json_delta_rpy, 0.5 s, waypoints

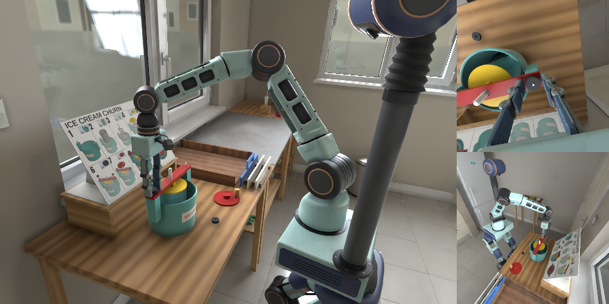R 520 184 215, 0 0 -100, -19 98 0, 39. Base. Camera -73 742 687, 46 -79 -40, -86 -51 4

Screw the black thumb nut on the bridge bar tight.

{"arm": {"position": {"x": 0.6, "y": 0.1, "z": -0.6}, "rotation": {"roll": 0.0, "pitch": 0.5, "yaw": 63.5}}, "base": {"forward": -0.1, "left": -0.2, "turn_left": 0.0}}
